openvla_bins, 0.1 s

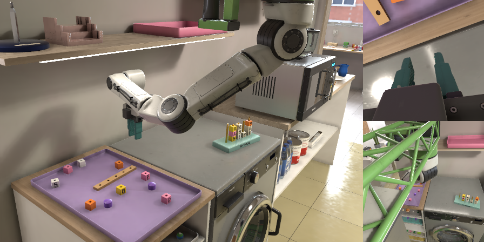R -188 54 1294, -3 94 35, -66 -28 69, 33. Base. Camera 624, 3 -93 -35

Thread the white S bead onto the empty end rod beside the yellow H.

119 130 126 129 115 123 91 128 128 128
